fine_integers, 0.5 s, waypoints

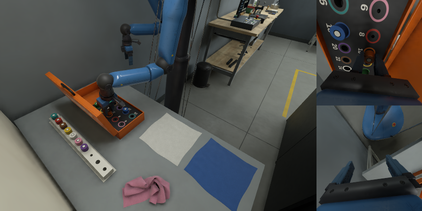R 190 -211 132, 0 0 -100, 0 100 0, 94. L 448 223 82, 8 -19 -98, 91 42 0, 31. Base. Camera 474 871 701, -33 -64 -69, -90 43 4
19026,-21058,13208,6,-31416,5,9400,44808,22297,8211,15919,25021,-1689,3076,0,0,0

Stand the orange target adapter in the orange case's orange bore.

19020,-21068,13225,6,-31415,6,9400,44826,22293,7268,15915,25021,-1675,5,12,5,-4
